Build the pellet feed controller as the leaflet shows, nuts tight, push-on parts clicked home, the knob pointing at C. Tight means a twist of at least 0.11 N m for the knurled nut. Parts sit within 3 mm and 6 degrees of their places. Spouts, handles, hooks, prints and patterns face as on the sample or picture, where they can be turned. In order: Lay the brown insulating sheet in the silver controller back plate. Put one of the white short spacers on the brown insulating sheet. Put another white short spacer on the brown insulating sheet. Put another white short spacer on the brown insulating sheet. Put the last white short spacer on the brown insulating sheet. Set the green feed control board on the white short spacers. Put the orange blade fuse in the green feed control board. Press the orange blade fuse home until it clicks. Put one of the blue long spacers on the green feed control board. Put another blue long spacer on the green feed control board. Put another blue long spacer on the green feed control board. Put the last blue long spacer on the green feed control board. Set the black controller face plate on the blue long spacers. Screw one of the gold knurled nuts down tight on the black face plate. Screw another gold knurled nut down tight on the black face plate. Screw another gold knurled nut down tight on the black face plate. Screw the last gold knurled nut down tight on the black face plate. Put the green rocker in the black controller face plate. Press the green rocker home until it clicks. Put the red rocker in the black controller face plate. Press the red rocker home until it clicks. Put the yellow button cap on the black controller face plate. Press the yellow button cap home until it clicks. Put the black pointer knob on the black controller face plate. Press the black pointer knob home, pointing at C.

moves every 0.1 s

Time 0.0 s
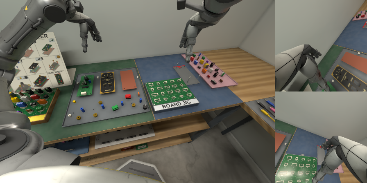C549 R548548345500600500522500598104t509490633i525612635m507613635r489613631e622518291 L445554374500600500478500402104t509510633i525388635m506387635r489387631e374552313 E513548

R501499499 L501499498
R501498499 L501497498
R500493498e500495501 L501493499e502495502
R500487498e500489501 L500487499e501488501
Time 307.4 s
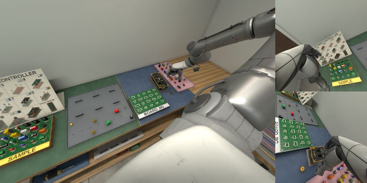C549 R567624390502600501409502542014t516529623i518572624m507547580r489543571e611512324 L350554274500600500563500423104t509510633i525388635m506387635r489387631e354553181 E461548

R510500503503499495500
R514500507505500494500
R516499510506501492500e501499498
R517497513507501491500
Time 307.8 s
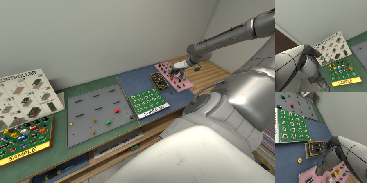C549 R573624394512599507410508542014t516529623i518572624m507547580r489543571e611511324 L350554274500600500563500423104t509510633i525388635m506387635r489387631e354553181 E461548

R515494515509500492500
R513493516511499493500e499496499
R507489517511498494500e499497499
R500486515512496496500e498496499
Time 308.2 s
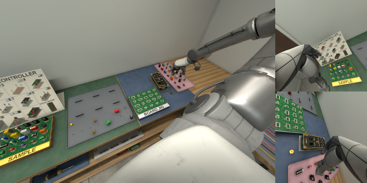C549 R578621402521595522410511542014t516529623i518572624m507547580r489543571e611509323 L350554274500600500563500423104t509510633i525388635m506387635r489387631e354553181 E461548

R494485512512494498500e498495498
R486485508510492500500
R482486503508491502500
R484489501506493505500e496497502
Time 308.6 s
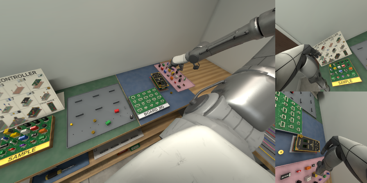C549 R571615407517591537406504533014t516529623i518572624m507547580r489543571e610507322 L350554275500600500563500423104t509510633i525388635m506387635r489387631e354553181 E461548

R490495499501497508500e495498505
R493503491495498510500e496502506
R497507485492498509500e498504505
R499510478489497507500e498504505
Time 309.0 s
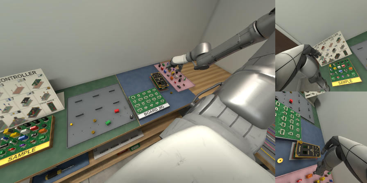C549 R568616402505595530405496530014t516529623i518572624m507547580r489543571e609506323 L350554274500600500563500423104t509510633i525388635m506387635r489387631e354553181 E461548

R500511472487496506500e498503505
R503512469486497504500e499503504
R505511470485498502500e499503504
R506510473486498501500e499504504
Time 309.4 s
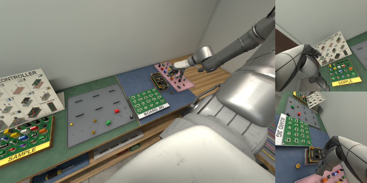C549 R569622389500600510404497526014t516529623i518572624m507547580r489543571e608507325 L350554274500600500563500423104t509510633i525388635m506387635r489387631e354553181 E461548

R506508477489498500500e499503503
R505505483492499499500e500503502
R503502489
R501500495498500500500
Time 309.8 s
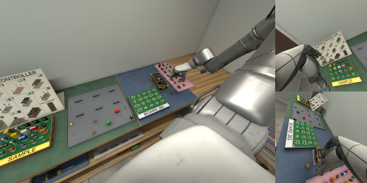C549 R570624383500600500403500525014t516529623i518572624m507547580r489543571e608507325 L350554275500600500563500423104t509510633i525388635m506387635r489387631e354553181 E461548

hold
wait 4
R500499499
hold
hold
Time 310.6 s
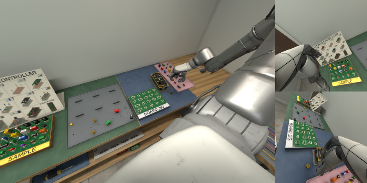C549 R570624383500600500403500525014t516529623i518572624m507547580r489543571e608508325 L350554275500600500563500423104t509510633i525388635m506387635r489387631e354553181 E461548

R500500499500498500500
R499509499501488500500
R499519499501477500500
R500525499500472500500
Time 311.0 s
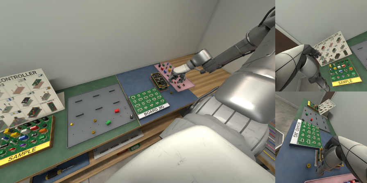C549 R570630384500600501400500503014t516529623i518572624m507547580r489543571e610515328 L350554275500600500563500423104t509510633i525388635m506387635r489387631e354553181 E461548

R501525499499471500500
R502525498499471500500
R501525498500471500500
R499523498500472500500
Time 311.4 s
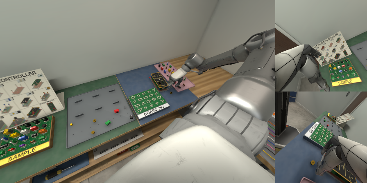C549 R570641383500600500408500460014t516529623i518572624m507547580r489543571e615538331 L350554274500600500563500423104t509510633i525388635m506387635r489387631e354553181 E461548

R499519499500476500500
R499511499500485500500
hold
hold
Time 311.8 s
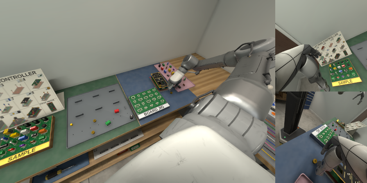C549 R570646383499600500417500444014t516529623i518572624m507547580r489543571e613548334 L350554274500600500563500423104t509510633i525388635m506387635r489387631e354553180 E461548

hold
hold
R499510499
R499521498
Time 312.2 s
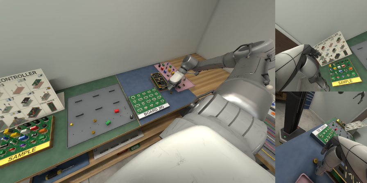C549 R570649383500600500417500444014t516529623i518572624m507547580r489543571e613550335 L350554275500600500563500423104t509510633i525388635m506387635r489387631e354553181 E461548

R499522498
R500517499
R500513498
R500509498
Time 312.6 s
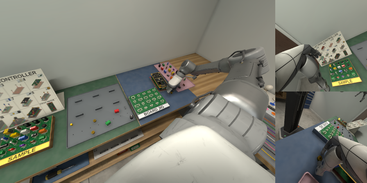C549 R570656383499600500417500444014t516529623i518572624m507547580r489543571e612557335 L350554274500600500563500423104t509510633i525388635m506387635r489387631e354553181 E461548

R499505498
hold
hold
hold
Rt501504500i500496500
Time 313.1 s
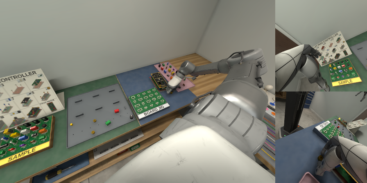C549 R570657383499600500417500444014t516529623i518572624m507547580r489543571e612558335 L350554274500600500563500423104t509510633i525388635m506387635r489387631e354553181 E461548

Rt501506500i500495500
Ri501495500
Rt501506500i501495500
Rt501506500i501495500
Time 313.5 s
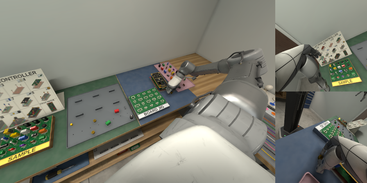C549 R570657383500600500417500445005t517535623i519567624m507547580r489543571e612558335 L350554274500600500563500423104t509510633i525388635m506387635r489387631e354553181 E461548

Rt500501499i500499499
Rt500504498i500496498m500500499r500500499
Rt501506497i501493496m500500497r500500497
Rt500508497i501492496
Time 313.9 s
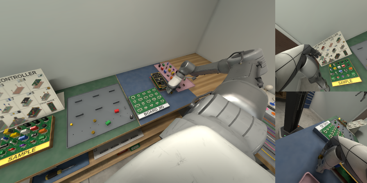C549 R570657383500600500417500444004t517536622i518566623m507547578r489543569e612558335 L350554274500600500563500423104t509510633i525388635m506387635r489387631e354553181 E461548

Rt500508498m500500496r500500497
Rt500508498i501493497m500500497r500500497
Rt500508498m500500497r500500497
Rt500508498m500500497r500500497
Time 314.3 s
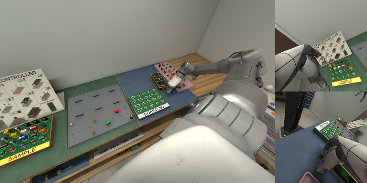C549 R570657383499600500417500445004t517536622i518566623m507547574r489543566e612558335 L350554274500600500563500423104t509510633i525388635m506387635r489387631e354553181 E461548

hold
Rt500508498m500500497r500501497
R500496499
R500491499t500508497m500500497r500501498
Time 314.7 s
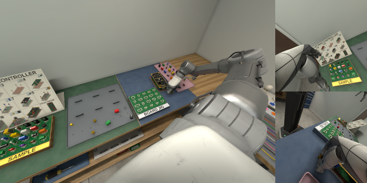C549 R570656383500600500417500445004t517536622i518566623m507547571r489544562e612558335 L350554274500600500563500423104t509510633i525388635m506387635r489387631e354553181 E461548

R500485498t500508497m500501497r500501498
R500480498
R500472500500497499500t500507498r500501499
R498463501500491500500
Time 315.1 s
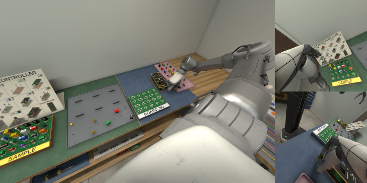C549 R570647383500600500419500442004t517536622i518566623m507548568r489545561e613551335 L350554274500600500563500423104t509510633i525388635m506387635r489387631e354553181 E461548

R496464505500482500500t500507498m500501499r500502499
R493475507500473500500t500507498
R492486509499467500500t500507498
R492492511499465499500t500508498
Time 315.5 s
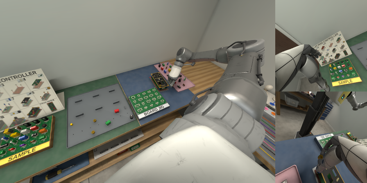C549 R567637387499600500449500414005t517536622i518566623m507549567r489547560e608551340 L350554275500600500563500423104t509510633i525388635m506387635r489387631e354553181 E461548

R492496511500465499500t500508498
R491498510500465499500t500508498
R491500509500465499500t500508497
R491501509500465499500t500508497
